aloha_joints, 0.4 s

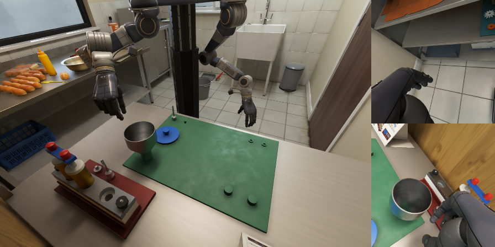R joints 90 70 -78 113 63 -73 31, 444 -365 997, 2 11 -99, 98 -18 0, 13, tips 15 27 125, 15 66 125, 7 44 74, -10 40 66, -22 39 59. L joints 17 -34 14 101 26 -48 -42, 217 284 653, -21 0 -98, -98 0 21, 96, tips 15 12 123, 21 -106 124, 4 -106 125, -13 -107 122, -28 -104 102. Torso joints 590. Base. Camera 963 -253 1321, -76 16 -63, 25 97 -6
[0.304, -0.599, 0.243, 1.767, 0.454, -0.831, -0.725, 1.00, 0.015, 0.012, 0.123, 0.021, -0.106, 0.124, 0.004, -0.106, 0.125, -0.013, -0.107, 0.122, -0.028, -0.104, 0.102, 1.565, 1.223, -1.365, 1.966, 1.093, -1.266, 0.538, 0.13, 0.015, 0.027, 0.125, 0.015, 0.066, 0.125, 0.007, 0.044, 0.074, -0.010, 0.040, 0.066, -0.022, 0.039, 0.059, 0.590, 0.000, 0.000, 0.000]

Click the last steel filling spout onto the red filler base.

[0.304, -0.599, 0.243, 1.766, 0.455, -0.830, -0.725, 1.00, 0.015, 0.012, 0.123, 0.021, -0.106, 0.124, 0.004, -0.106, 0.125, -0.013, -0.107, 0.122, -0.028, -0.104, 0.102, 1.665, 1.193, -1.378, 2.059, 1.285, -1.252, 0.225, 0.13, 0.015, 0.027, 0.125, 0.015, 0.067, 0.125, 0.007, 0.044, 0.073, -0.010, 0.040, 0.066, -0.021, 0.039, 0.059, 0.590, 0.000, 0.000, 0.000]
